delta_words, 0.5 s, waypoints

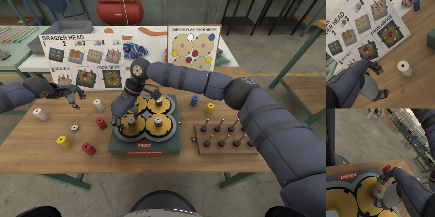R -141 463 295, 1 100 0, -77 1 -64, 46, tips 13 13 125, 24 74 126, 6 74 125, -10 40 66, -22 39 60. L -418 511 444, 0 100 0, 4 0 -100, 50, tips 15 -14 124, 24 -79 126, 6 -79 125, -10 -40 66, -21 -39 59. Base. Head 0 52. Camera 571, 0 78 62, 100 0 0

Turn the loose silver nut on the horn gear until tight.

R right 10 down 1 away 5 tipaway 0 close 6t503505500i500500499m500500500r500500500l500500500 L right 0 close 1t500500500i500499500m500499500r500500500l500500500
